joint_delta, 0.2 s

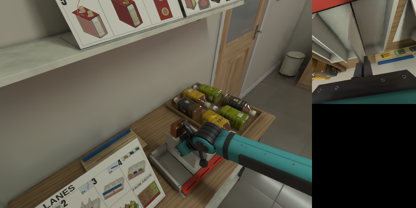R joints 11 -19 120 -8 44 13, 570 -122 135, 54 -20 -82, 35 94 0, 2. Camera 392 309 769, 43 -65 -63, -86 -50 -7

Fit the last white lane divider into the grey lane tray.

R501501503501495499498
